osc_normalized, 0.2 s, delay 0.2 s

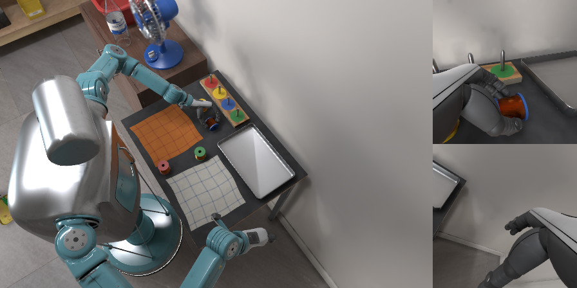R 542 -256 211, 0 0 -100, 99 10 0, 96, tips 15 -12 123, 21 106 124, 4 106 125. L 467 321 33, 29 -60 -75, -90 -44 0, 45, tips 15 -17 124, 21 -77 126, 4 -77 126. Base. Camera 419 -421 1250, 4 46 -89, 99 -12 -2

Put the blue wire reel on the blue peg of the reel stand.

[0.000, 0.000, 0.000, 0.000, 0.000, 0.000, -1.00, 0.000, 0.000, 0.000, 0.000, 0.000, 0.000, 0.000, 0.000, 0.000, 0.000, 0.000, 0.000, 0.000, 0.000, 0.000, 0.27, 0.000, 0.001, 0.000, 0.000, -0.011, 0.005, -0.005, -0.012, 0.005, 0.000, 0.000, 0.000]
